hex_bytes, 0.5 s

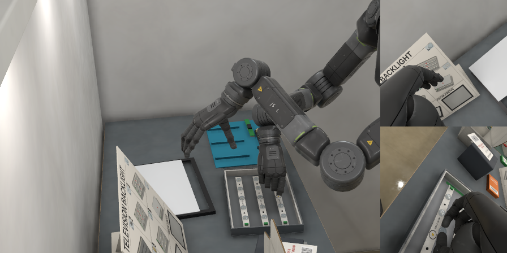R 196 996 1503, -1 100 3, 2 3 -100, 2, tips 18 34 107, 19 58 108, 7 44 63, -10 42 56, -22 42 51. L 11 773 1381, 0 100 0, 100 0 9, 96, tips 15 12 123, 21 -106 124, 4 -106 125, -13 -107 122, -28 -104 102. Base. Camera 1827, -2 46 89, 100 5 0

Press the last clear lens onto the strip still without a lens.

8277E58788008207FEFFF800800800800800800800800800800800800800800800800800800800800800000800800800800800800800800800800800800800800800800800800
